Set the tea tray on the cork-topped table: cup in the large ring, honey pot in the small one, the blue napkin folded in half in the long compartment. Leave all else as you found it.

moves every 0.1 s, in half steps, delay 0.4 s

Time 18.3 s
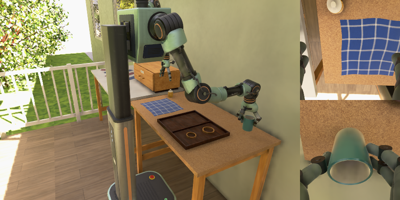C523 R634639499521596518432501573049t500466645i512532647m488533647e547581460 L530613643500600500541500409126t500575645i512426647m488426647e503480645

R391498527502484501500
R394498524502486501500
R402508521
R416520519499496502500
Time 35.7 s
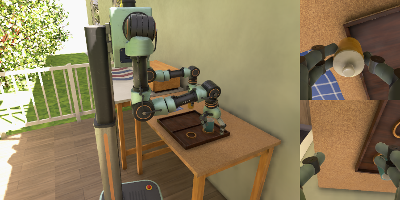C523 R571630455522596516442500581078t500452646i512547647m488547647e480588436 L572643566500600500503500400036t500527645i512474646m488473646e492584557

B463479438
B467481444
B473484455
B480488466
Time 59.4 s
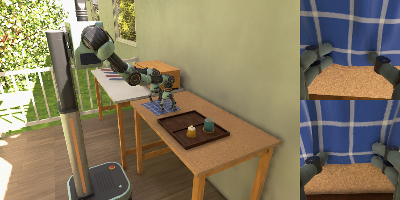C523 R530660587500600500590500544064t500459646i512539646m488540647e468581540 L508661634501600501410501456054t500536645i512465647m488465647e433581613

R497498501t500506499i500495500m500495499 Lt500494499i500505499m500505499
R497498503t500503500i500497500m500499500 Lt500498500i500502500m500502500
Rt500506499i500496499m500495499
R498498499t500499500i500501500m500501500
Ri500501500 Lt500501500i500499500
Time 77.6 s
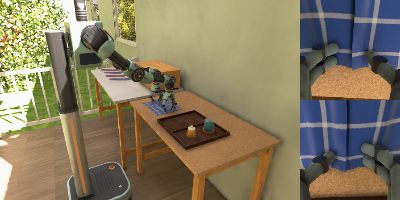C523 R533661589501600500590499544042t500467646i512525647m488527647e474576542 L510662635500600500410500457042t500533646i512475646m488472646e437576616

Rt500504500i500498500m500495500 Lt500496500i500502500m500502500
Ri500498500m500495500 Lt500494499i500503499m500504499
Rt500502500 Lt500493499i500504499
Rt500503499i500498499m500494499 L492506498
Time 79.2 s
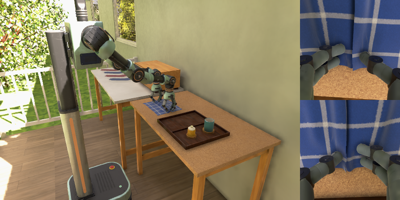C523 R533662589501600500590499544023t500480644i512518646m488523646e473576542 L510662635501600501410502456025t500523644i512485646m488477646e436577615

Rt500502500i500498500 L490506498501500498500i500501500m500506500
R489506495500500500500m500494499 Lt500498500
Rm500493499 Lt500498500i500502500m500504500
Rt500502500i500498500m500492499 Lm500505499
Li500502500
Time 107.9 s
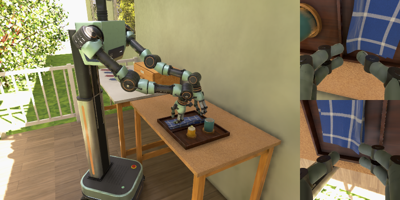C523 R536643521479591536536541416031t500475645i512522647m488523647e469579511 L582643541521597489461518590021t500520646i512482647m488482647e502567587

R484466501511506481500 L503464512
R490480502507502490500 L502480510501500503500
R497492503503500497500
hold
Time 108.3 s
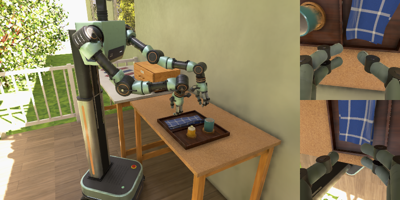C523 R534628521493588547539546420034t500474645i512525647m488525647e460587511 L583628543513599497460508591022t500520646i512481647m488481647e507559585

hold
hold
L495496502
hold
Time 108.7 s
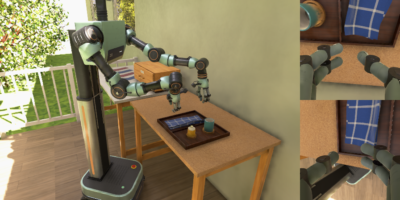C523 R532623521502585552541547422034t500474645i512525647m488525647e455590511 L584623544511599498460506592022t500520646i512481647m488481647e508556585

R500500500
hold
hold
hold
R498512508497500507500t500504500i500495500m500495500 L493510501498502499500t500495500i500505500m500504500
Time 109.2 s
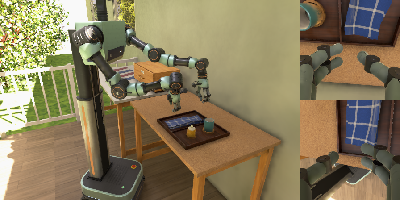C523 R532624521502585552541547422034t500474645i512525647m488525647e455590510 L584623544511599498460506592022t500520646i512481647m488481647e508556585

R504528515494500517500t500505500i500494500m500494500 L491528500496504498500i500506500m500505500
R508544521492502527500m500494500 L491544500497508497500t500494500i500506500m500505500
R511554523489502534500t500505500i500494500m500494500 L493554501495510496500t500494500i500506500m500505500
R509560519484500530500t500505500i500494500m500494500 L491560500493508492500m500505500
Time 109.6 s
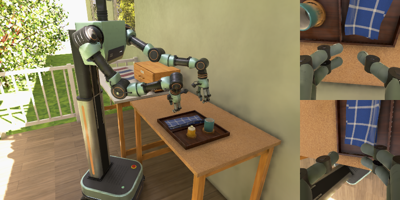C523 R532624521502585552541547422034t500474645i512525647m488525647e455590510 L584624544511599497460507592022t500520646i512481647m488481647e508556585

R505560518480498524500i500494500m500494500 L491562500491506491500t500497499i500503499m500502499
R501562512479498517500t500505500i500494499m500494499 L491564500488504488500t500494497i500506498m500505498
R501558507480496510500t500504500i500495499m500495499 L493562501487502485500t500499500i500501500m500502500
R497550503483498503500t500505500i500496500m500496500 L494552504488502488500t500501501
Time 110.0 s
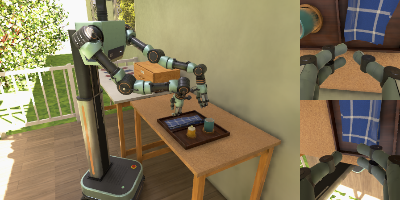C523 R535637525481587545529548417018t500481645i512517647m488517647e466582512 L583636543514599493467511594006t500512646i512489647m488488647e507561586

R496540500486498498500t500502500i500501500m500501500 L497542503490502489500
R496536498489500495500t500503499i500498499m500498499 L498534499491500487500
R500528496492500494500t500502500i500499500m500499500 L495528496491500487500
R499524493492500494500t500503499i500497499m500497499 L499524493491500487500
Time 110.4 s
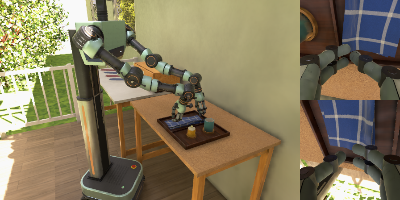C523 R535648527471590533526540412008t500486645i512511646m488511646e474574513 L582649543521597485470521593000t500509645i512492646m488491646e503567589

R501520494492500494500t500506498i500495499m500495499 L499522493491500487500
R500510496495500496500t500509496i500492497m500492497 L497510497
R496500498t500500501i500501500m500501500 L496502500
Rt500496503i500504502m500504502
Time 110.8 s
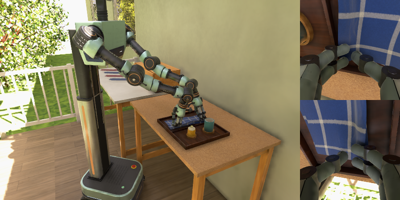C523 R535656526474593525528532409004t500489645i512510646m488510646e476571513 L583657542530593478473530591002t500511646i512491647m488491646e500572591

R496498500
Rt500497501 Lt500502501
Rm500501500
Ri500502501 L495498502500500500500
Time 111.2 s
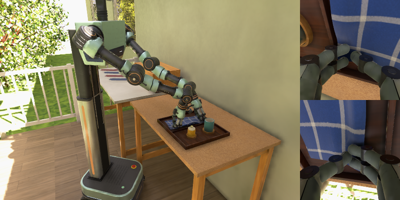C523 R536659525476594523528529409000t500492645i512507645m488507645e476571513 L583659541534591475474535590001t500509645i512491647m488491646e500573591

Ri500503501
R494498499 Lt500503501
hold
R494498499i500504501
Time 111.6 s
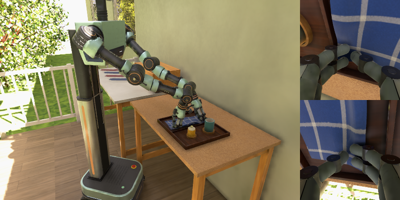C523 R536659525476594523528529409002t500489646i512508646m488509647e477570513 L583659541534591475474535590002t500510645i512491647m488491646e500573591

hold
hold
Ri500504502 Lt500504501
hold
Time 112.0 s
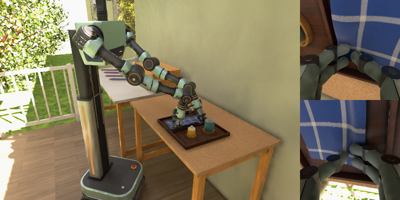C523 R536659525476594523528529409003t500489646i512508646m488510646e476571513 L583659541534591475474535590002t500510645i512491647m488491646e499573591

Lt500504502
Ri500505502
hold
hold
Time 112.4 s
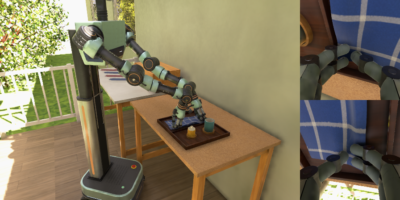C523 R536659525476594523528529409003t500489646i512508646m488510646e476571514 L583659541534591475474535590002t500510645i512491647m488491646e499573591

Ri500505502
hold
Ri500506502
hold
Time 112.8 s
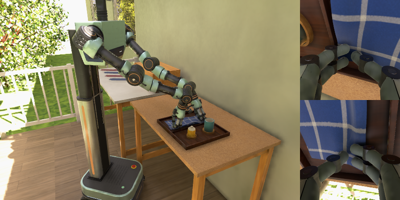C523 R536659525476594523528529409003t500489646i512509646m488510646e476571514 L583659541534590475474535590002t500510645i512491647m488491646e499573591

hold
R495486502503500503500t500494500i500512502m500506500 L496488505504500506500t500510501i500494500m500494500
R494470504508500506500t500491500i500518502m500509500 L495472506509500513500t500516501i500490500m500490500
R493450506513500506500i500513500 L494448508513500519500t500513500
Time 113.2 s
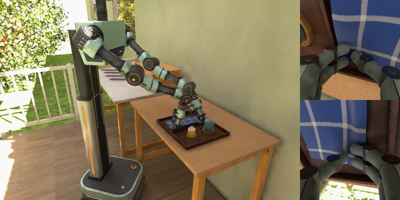C523 R536659525476594523528529409003t500489646i512509646m488510646e476571514 L583659541534591475474535590002t500510645i512491647m488491646e499573591

R490436508517502506500i500502499m500505500 L491432509517500521500t500503499
R489432506519502502500i500496499 L492426507516498518500t500497499
R491432500520502494500 L496426505514498513500
R492436494522502486500 L498430504512496512500
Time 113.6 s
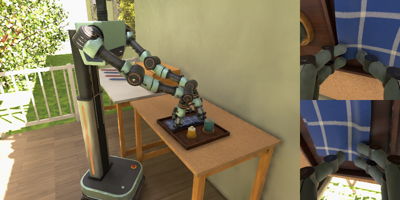C523 R535655525474593526527533410018t500483646i512521648m488515646e476571513 L583655542528594479472529592020t500521647i512485647m488485646e501571591

R491436487521502479500 L500432504510494511500
R489436482517500473500 L500434504507492508500
R487438481513500466500 L500436504506492505500
R487448481510500469500 L500446504505492504500
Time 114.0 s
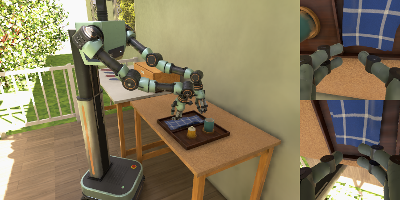C523 R534639526478588542528547416022t500480646i512520647m488519646e468580513 L582639543516598491468514594023t500521646i512481647m488481647e505563587

R490462484508498477500 L500460504504492502500
R495478491504498486500 L497478505
hold
hold
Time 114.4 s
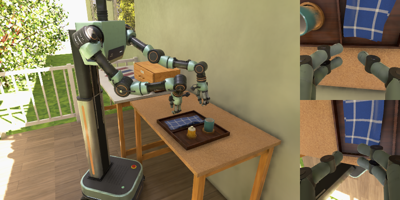C523 R532626522498586550538547421022t500480646i512519647m488519646e457589512 L584626544511599497462508592022t500521646i512481647m488481647e508557585

hold
hold
hold
R500498500
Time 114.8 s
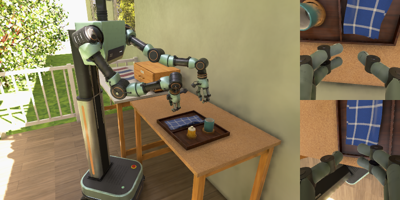C523 R532624520502585552542546422022t500480646i512519647m488519646e455590511 L584624544511599498460507591022t500521646i512481647m488481647e508557585

R502498501
hold
hold
hold
hold
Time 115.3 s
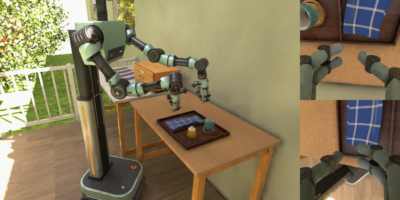C523 R532624521502585552542546422022t500480646i512519647m488519646e455590511 L584624544511599498460507591022t500521646i512481647m488481647e508557585

hold
hold
hold
hold
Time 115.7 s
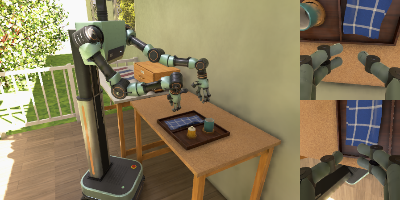C523 R532624521502585552542546422022t500480646i512519647m488519646e455590511 L584624544511599498460507591022t500521646i512481647m488481647e508557585

hold
hold
hold
hold
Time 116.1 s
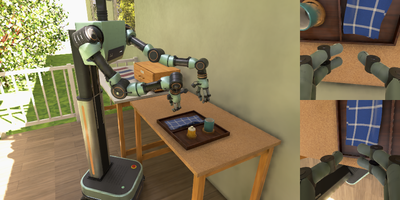C523 R532624521502585552542546422022t500480646i512519647m488519646e455590511 L584624544511599498460507591022t500521646i512481647m488481647e508557585

done
